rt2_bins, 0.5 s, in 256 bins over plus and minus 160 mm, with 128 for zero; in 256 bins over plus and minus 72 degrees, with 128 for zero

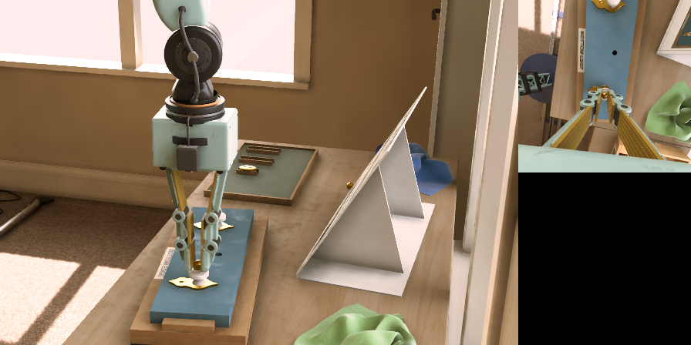R 583 -24 106, 0 0 -100, 97 -25 0, 14. Base. Camera 558 -1182 705, 10 92 -37, 99 -10 1

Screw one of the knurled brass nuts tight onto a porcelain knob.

0 128 128 128 128 128 49 255 128 128 128
